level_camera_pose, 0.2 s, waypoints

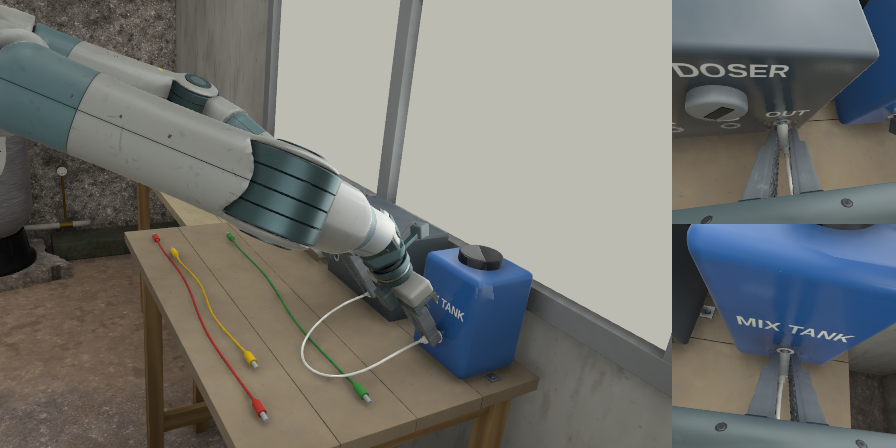R 224 528 895, 52 82 25, 49 -5 -87, 13. L 124 527 1060, 56 83 5, 48 -27 -84, 13. Base. Camera 591, 3 34 94, 100 -9 0
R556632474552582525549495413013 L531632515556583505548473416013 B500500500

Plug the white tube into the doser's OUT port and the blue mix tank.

R561631475549580535549508413000 L536631519554582518549486414000 B499500500
